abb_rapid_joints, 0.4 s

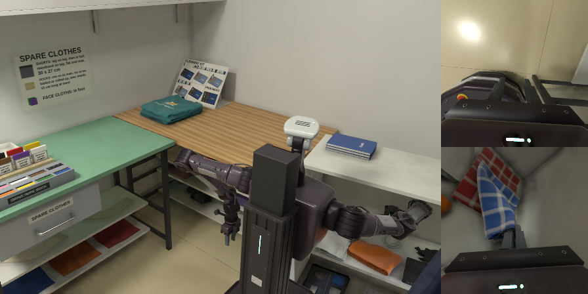R joints 66 28 -58 29 -69 26 -48, 677 -191 507, 26 77 -58, 65 31 70, 5. L joints 62 110 -120 136 -39 -29 10, 146 360 401, 0 0 -100, 100 0 0, 41. Torso joints 350. Base. Camera -1071 -521 1661, 71 56 -43, 63 -78 2
T_ROB_R: MoveAbsJ [66.2,28.2,-58.1,29.4,-69.5,26.4,-47.6], vmax, fine, tool0;
T_ROB_R: g_MoveTo 4.5;
T_ROB_L: MoveAbsJ [62.5,109.6,-120.3,136.0,-38.7,-29.1,9.6], vmax, fine, tool0;
T_ROB_L: g_MoveTo 40.6;
Set_torso [349.5];
Set_base [0.0,0.0,0.0];

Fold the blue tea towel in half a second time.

T_ROB_R: MoveAbsJ [70.1,23.4,-68.2,19.5,-67.1,32.7,-37.4], vmax, fine, tool0;
T_ROB_R: g_MoveTo 4.1;
